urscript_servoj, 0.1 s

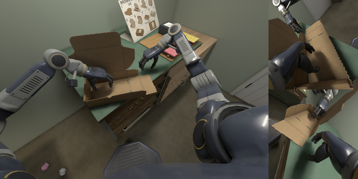R joints 37 71 -52 51 98 -102 -82, 556 -221 857, -1 18 -98, -8 98 18, 54, tips 15 12 124, 24 82 126, 6 82 126, -10 40 66, -22 39 60. L joints 41 77 -77 95 96 -72 -30, 463 64 862, -1 0 -100, -18 98 0, 62, tips 15 -8 124, 23 -85 125, 6 -85 125, -10 -40 66, -21 -39 60. Torso joints 446. Base. Head -14 54. Camera 104 -19 1297, 56 -14 -81, -25 -97 0
servoj([0.6486, 1.2348, -0.9000, 0.8869, 1.7159, -1.7764, -1.4248]) # right
rq_move(111) # right
set_thumb([0.015, 0.012, 0.124]) # right
set_index([0.024, 0.082, 0.126]) # right
set_middle([0.006, 0.082, 0.126]) # right
set_ring([-0.010, 0.040, 0.066]) # right
set_little([-0.022, 0.039, 0.060]) # right
servoj([0.7132, 1.3401, -1.3376, 1.6523, 1.6682, -1.2511, -0.5165]) # left
rq_move(91) # left
set_thumb([0.015, -0.008, 0.124]) # left
set_index([0.023, -0.085, 0.125]) # left
set_middle([0.006, -0.085, 0.125]) # left
set_ring([-0.010, -0.040, 0.066]) # left
set_little([-0.021, -0.039, 0.060]) # left
set_torso([0.446])
set_base([0.000, 0.000, 0.0000])
set_head([-0.2508, 0.9496])

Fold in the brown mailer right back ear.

servoj([0.6422, 1.2259, -0.8629, 0.8242, 1.7564, -1.7955, -1.4681]) # right
set_thumb([0.015, 0.012, 0.125]) # right
set_ring([-0.011, 0.040, 0.066]) # right
set_little([-0.021, 0.039, 0.060]) # right
rq_move(90) # left
set_head([-0.2485, 0.9493])
